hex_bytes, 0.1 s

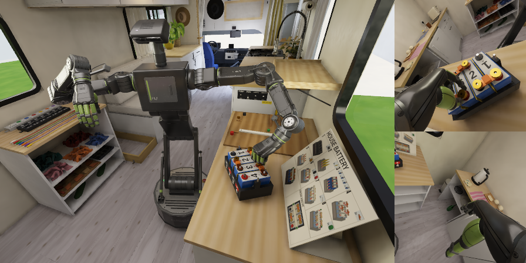R -446 344 658, -1 100 0, 33 0 -95, 96, tips 15 -12 123, 21 106 124, 4 106 125, -13 107 122, -28 104 102. L 248 591 602, 0 100 1, 99 0 15, 2, tips 3 -35 124, 26 -59 126, 6 -45 69, -10 -41 62, -22 -40 56. Base. Camera 726, -4 56 83, 100 7 0

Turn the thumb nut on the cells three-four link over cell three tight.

800800800800800800000800800800800800800800800800800800800800800800800800800800800800F937EB81780081D7E97FF800800800800800800800800800800800800
